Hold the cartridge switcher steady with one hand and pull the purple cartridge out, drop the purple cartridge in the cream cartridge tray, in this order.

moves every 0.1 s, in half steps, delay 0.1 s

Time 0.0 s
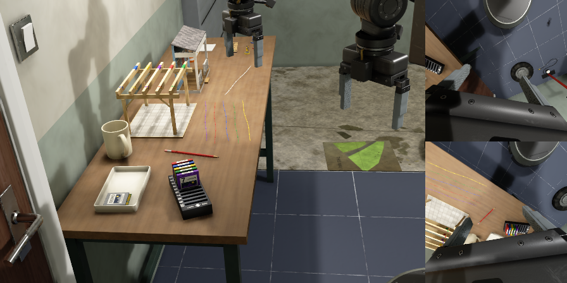C529 R510625579500600500559500419110e546521618 L565618469500600500559500419110e618515445

hold
Re497512509
Re492530524
Re489548537
R500500500e486554536
R500502500500498500489e488550532 L498502501502498499492
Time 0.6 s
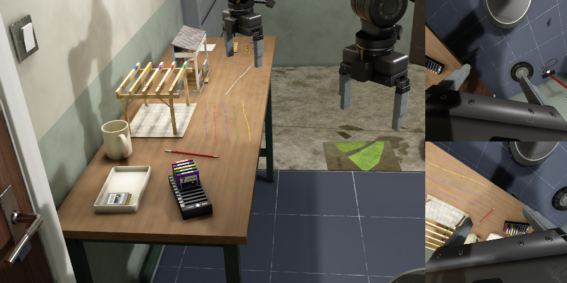C529 R510625579500600500559500419110e545526622 L565618469500600500559500419110e618515445

R500508500498496504500 L494504502504494499500
R498518501495492506500 L486512505510488500500
R498530501491488508500 L475522512517480500500
R498542504487482513500 L462532519526470499500
R495552506484476518500 L451538524532464498500
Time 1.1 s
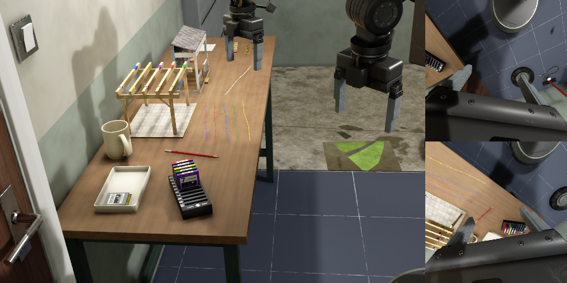C529 R510629579496600495564499423099e544536629 L562621471500600508567506426102e616519442

R493558507480474521500 L446540524535460498500
R495562506480472521500 L445542525535458498500
R494562499480470521500 L445542525535458498500
R493558490482468520500 L444540524535458498500
R484550480487466516500 L442540522536458500500
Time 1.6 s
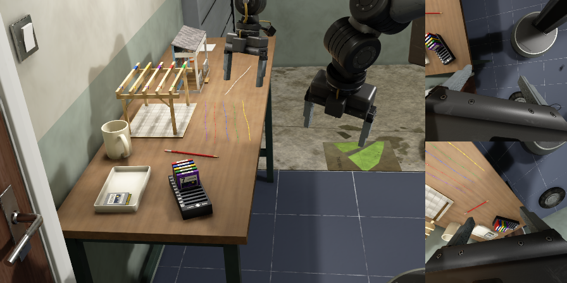C529 R508644580483596477580500440099e550557645 L549630477495594535587521456102e609537430

R473538463495464513500 L441540520536458500500
R464522454500466510500 L446536520533462499500
R465510456503474505500 L458528516526470499500
R471500461506482501500e458642463 L467520512519478499500
R477496462506484498500e456620450 L476516511514482500500
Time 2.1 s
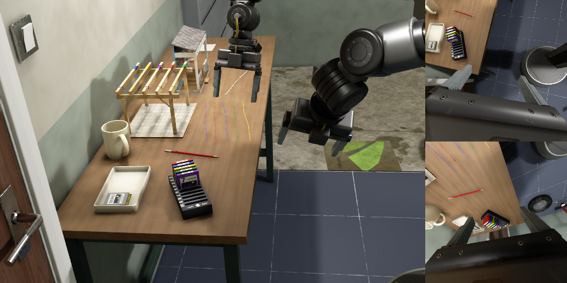C529 R502650571482594469593505463099e547575645 L537639481483582554596526490102e606557421

R477492460509484499500e451566442 L475514510514482500500
R477494460509484499500e450516444 L477516509516482502500
R476492461509486499500e456486453 L476516507514482500500
R476492465509488499500e461474456 L477516506514484500500
R477490470509488499500e464470457 L478512507514484500500
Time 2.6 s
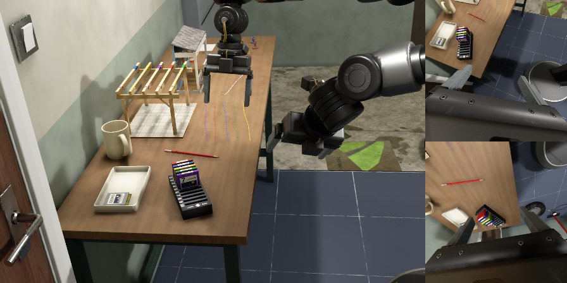C529 R496649562487595473597506475099e536589633 L531643483475576561596526507102e605567419

R477492470507488500500e466474458 L478514507514484500500
R471490457509484499500e457470440 L471518510517478500500
R460486438513476498500 L459526514523470499500
R447482422518470498500 L448534516530464499500
R442482414519468497500e442432365 L440538514535460498500
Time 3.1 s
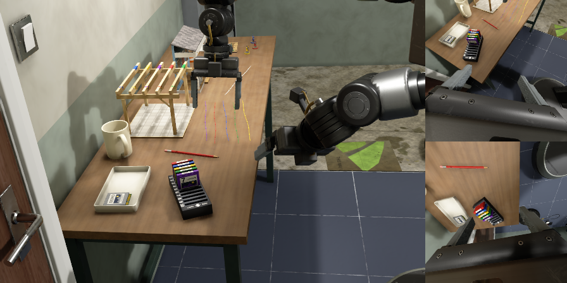C529 R489647552492598479599506491099e526582619 L523647486464566566593523528102e605577418

R439480411519468497500e449428351 L438538515536458500500
R441478412521466498500e463428342 L439538517536458500500
R446480421521468498500e478436339 L445536515533460499500
R449482428518472498500e492446341 L449532513530462499500
R458486442513478498500e501468366 L456526510526470499500
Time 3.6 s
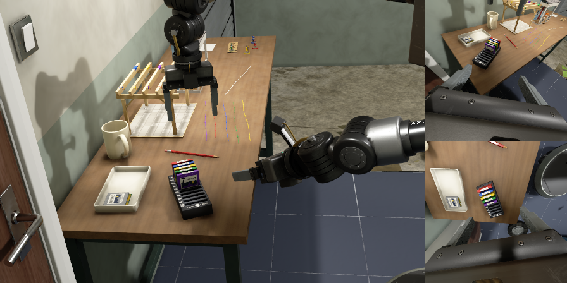C529 R474642532499600494598502518099e515566584 L509656490443548567578508561102e606599422

R470492460509484499500e506482402 L468518507519478499500
R484496477506490501500 L482510505510486500500
hold
hold
hold
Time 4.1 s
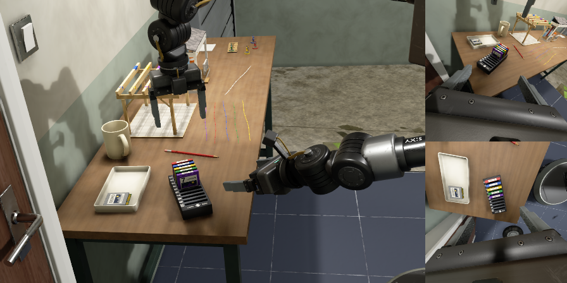C529 R469640525500600500596500528099e516561563 L503659491434541563569500572102e606609427

hold
hold
hold
R500502500 L500502500
R500512500e501512497 L501512502e500512500
R500528500e501526497 L501528502e500528500
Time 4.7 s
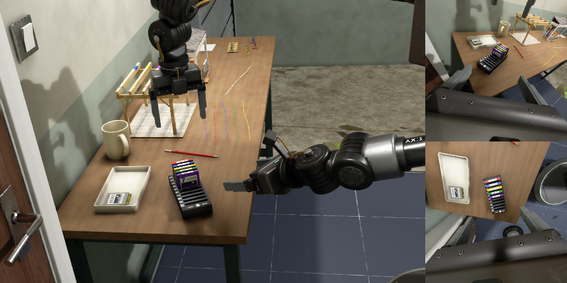C529 R469640525500600500596500528099e515561563 L503659491434541563569500572102e606609427

R500544500e501542497 L500544500e500544500
R500554500e499552498 L499556498e499552503
R500558500e499556498 L500560500e501556504
R500552500e500552500 L500552500e501552502
R500550500e500550500 L500548500e500550500
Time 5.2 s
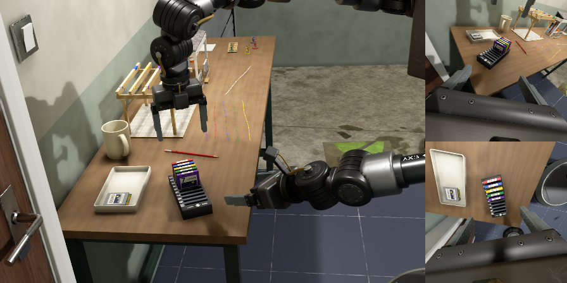C529 R469651524500600500596500528099e515571562 L503670491434541563569500572102e606619428

R503550501e500550500 L502548499e500550500
R502548499e500548500 L502548499e500548500
R500544500e500546500 L500546500e500546500
R500546500e501548497 L500546500e500548500
R501546502e500548500 L501546502e500548500
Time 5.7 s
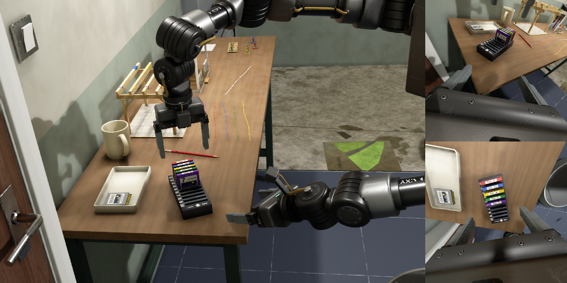C529 R469663524500600500596500528099e515583562 L503682491434541563569500572102e606631428

R502540499e502542499 L501538502e499542496
R502524499e502530499 L500524500e498530494
Le499514496
hold
hold
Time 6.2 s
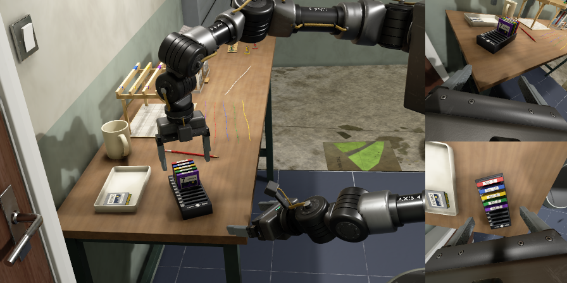C529 R469670524500600500596500528099e516591562 L503690491434541563569500572102e606639427

R501502502
hold
hold
R500508500
R500516500
